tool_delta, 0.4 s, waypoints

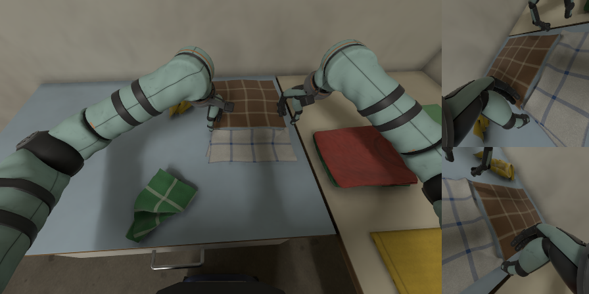R 194 381 374, 5 99 -16, -42 17 89, 32, tips 12 17 104, 18 62 105, 3 62 105. L -19 380 350, -3 99 -17, -31 -17 -93, 32, tips 12 -17 105, 18 -62 105, 3 -62 106. Base. Head 0 38. Camera 566, 0 82 58, 100 0 0

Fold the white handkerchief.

R510502496493495452502t501498500i500501500m500502500 L506538503506495548503t501501500i500499500m500499500 B500500500 E501500
